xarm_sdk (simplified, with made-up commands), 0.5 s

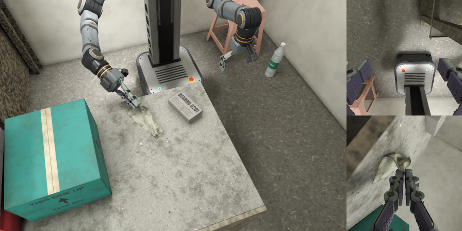R 641 -342 821, 80 46 -37, 6 56 82, 2. L 597 96 829, 0 0 -100, 0 -100 0, 106. Camera 1212 -388 1590, -52 18 -84, 32 95 1
right.set_servo_cartesian([641.2, -342.1, 821.0, 114.4, 25.1, 130.8])
right.set_gripper_position(13)
left.set_servo_cartesian([596.5, 95.8, 828.6, -179.9, 0.2, 0.0])
left.set_gripper_position(850)

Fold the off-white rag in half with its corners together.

right.set_servo_cartesian([640.0, -357.0, 816.9, 115.3, 17.1, 117.2])
right.set_gripper_position(0)
left.set_servo_cartesian([596.5, 95.9, 828.5, -179.9, 0.1, 0.0])
